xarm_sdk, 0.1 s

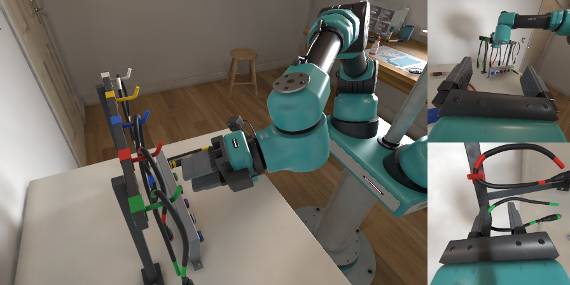R 797 188 336, 92 -20 -33, -35 -11 -93, 35. L 347 405 339, 85 -46 28, -47 -88 0, 94. Camera 864 480 665, -25 -72 -65, -94 33 1
right.set_servo_cartesian([796.9, 188.2, 336.0, -109.3, -9.9, -99.0])
right.set_gripper_position(312)
left.set_servo_cartesian([347.4, 405.4, 339.2, -0.8, -74.0, 152.5])
left.set_gripper_position(850)

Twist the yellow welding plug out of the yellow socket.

right.set_servo_cartesian([780.6, 163.2, 315.5, -112.4, -14.6, -93.3])
right.set_gripper_position(289)
left.set_servo_cartesian([347.6, 405.3, 339.2, -0.7, -74.0, 152.4])
